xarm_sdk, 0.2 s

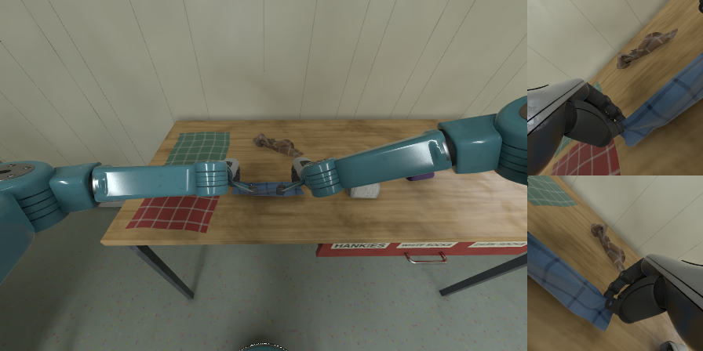R 581 -107 873, 20 0 -98, 98 0 20, 0, tips 15 47 122, 23 57 125, 3 54 124. L 578 93 871, 19 0 -98, -98 -1 -19, 0, tips 15 -49 121, 22 -58 126, 5 -52 124. Base. Head 0 45. Camera 167 0 1320, 71 0 -71, 0 -100 0
right.set_servo_cartesian([580.6, -107.3, 872.7, 168.6, -0.1, 90.2])
right.set_gripper_position(0)
right.move_thumb(15.4, 47.0, 121.5)
right.move_index(23.1, 57.1, 125.1)
right.move_middle(2.9, 53.6, 123.6)
left.set_servo_cartesian([578.0, 92.6, 871.3, -168.9, -0.1, -89.6])
left.set_gripper_position(0)
left.move_thumb(15.3, -49.4, 120.5)
left.move_index(22.5, -57.7, 125.7)
left.move_middle(4.6, -52.5, 123.9)
base.move(0.0, 0.0, 0.0)
head.move(0.0, 44.9)

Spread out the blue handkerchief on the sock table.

right.set_servo_cartesian([567.0, -107.3, 860.8, 167.1, -0.1, 90.2])
right.move_thumb(20.6, 74.7, 105.3)
right.move_index(19.2, 33.3, 113.1)
right.move_middle(4.5, 44.5, 119.4)
left.set_servo_cartesian([564.4, 92.6, 859.4, -167.4, -0.1, -89.6])
left.move_thumb(19.9, -74.8, 105.4)
left.move_index(19.3, -32.3, 113.3)
left.move_middle(4.9, -43.2, 119.3)
base.move(0.0, -0.1, 0.0)
